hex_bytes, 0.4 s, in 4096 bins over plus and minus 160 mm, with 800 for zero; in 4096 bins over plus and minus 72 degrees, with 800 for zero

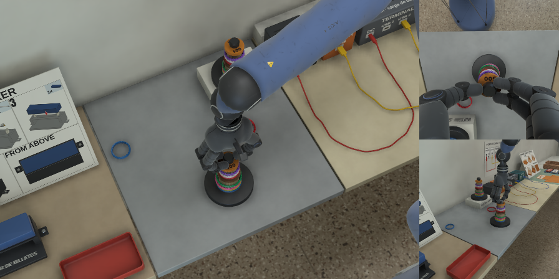R -3 1441 739, -1 100 0, -94 -1 -35, 17, tips 0 -22 159, 15 17 160, -15 18 160. Base. Camera 1584, -3 88 48, 100 3 0

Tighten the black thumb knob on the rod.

7FA7FD8058037FCC8DFBB800800800800800800800800800800800800
